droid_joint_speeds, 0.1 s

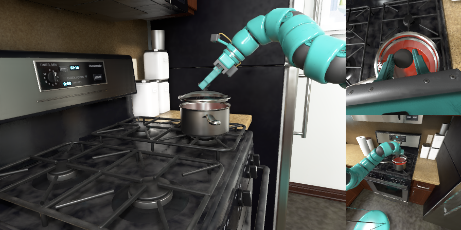R joints 24 6 -26 33 -27 -36 -53, 677 -278 1120, 70 12 -71, 17 -99 0, 40. Torso joints 878. Camera 445 472 1190, 41 -88 -22, -91 -42 -3

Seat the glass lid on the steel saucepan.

[0.05, -0.03, -0.02, -0.03, 0.05, 0.06, -0.01, 0.99, 0.000]
